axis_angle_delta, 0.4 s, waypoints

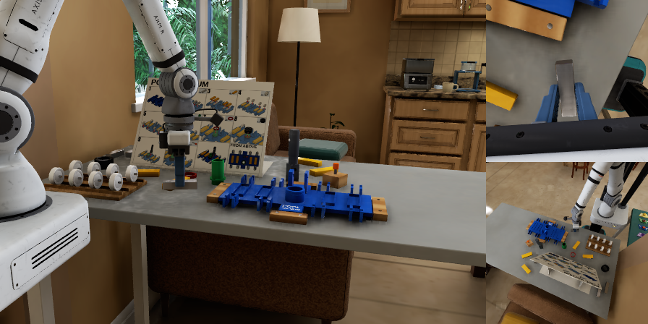R 351 -232 879, 0 0 -100, -95 -30 0, 22. Base. Camera -575 -564 1169, 95 19 -24, 20 -98 2

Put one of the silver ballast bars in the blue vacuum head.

position: 2.7 -4.7 1.4; rotation: -0.01 0.00 1.00 24.6; gripper: 1.0
